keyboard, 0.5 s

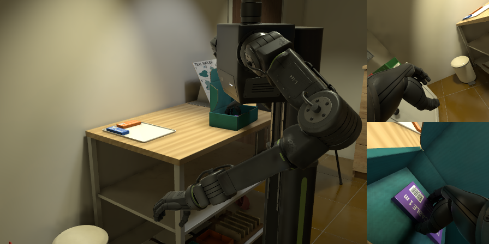R 256 515 1869, 10 99 14, -82 0 57, 52, tips 13 6 105, 17 71 105, 4 71 105, -10 71 102, -23 67 91. L -37 522 890, -20 95 26, 88 29 -38, 44, tips 13 -11 105, 18 -68 105, 3 -68 106, -10 -68 102, -23 -69 92. Base. Camera 1339, 0 27 96, 100 1 0

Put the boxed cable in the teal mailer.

R> a1 f2 w1 x15
